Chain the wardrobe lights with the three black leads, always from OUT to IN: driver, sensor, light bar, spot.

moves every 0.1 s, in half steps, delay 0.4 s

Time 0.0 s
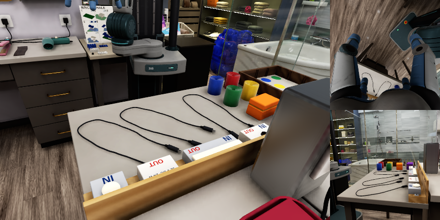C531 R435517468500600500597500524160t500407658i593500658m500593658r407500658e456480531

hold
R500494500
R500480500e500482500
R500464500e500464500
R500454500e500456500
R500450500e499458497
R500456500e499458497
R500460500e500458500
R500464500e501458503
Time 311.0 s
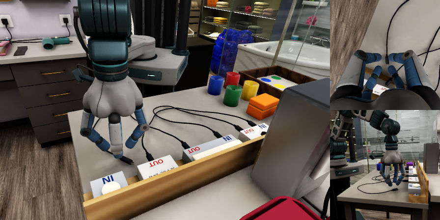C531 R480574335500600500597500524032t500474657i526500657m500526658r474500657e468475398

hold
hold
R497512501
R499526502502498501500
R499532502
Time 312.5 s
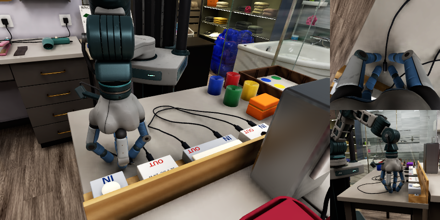C531 R481583336499600500595501530032t500474657i526500657m500526658r474500657e469477395

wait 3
Rt500506500i495500500m500494500r506500500
Rt500510500r510500500
Rt500505500i495500500r505500500
Rt500505500i495500500m500494500r505500500
Ri495500500r504500500
Rt500502499i497500498m500496498r504500498
Rt500504498i494500497m500492496r508500496
Rt500503498i495500497
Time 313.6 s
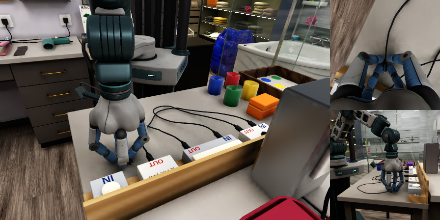C531 R481583336499600500595501530020t500482657i521500658m500521658r481500658e469478395

Rm500493496
hold
hold
R503500499
hold
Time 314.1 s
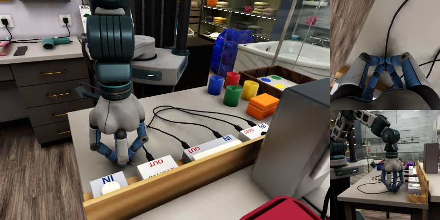C531 R481583336499600500595501530013t500486656i514500655m500518657r483500657e469478395

R503500499
R503500499
R503500499
hold
hold
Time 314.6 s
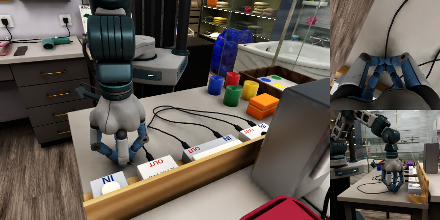C531 R482583336499600500595501530011t500487655i513500655m500517657r483500657e470478394

Rr506500497
Rt500497500i503500500m500498498r502500498
Rt500492502i509500502m500504500r496500500
Rt500488502i512500503m500508501r492500501
Ri510500503m500508501r492500501
hold
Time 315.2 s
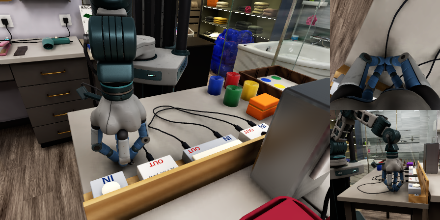C531 R482583336499600500595501530012t500486655i513500655m500517657r483500657e470478394

hold
Rm500501500
Ri501500500
hold
hold
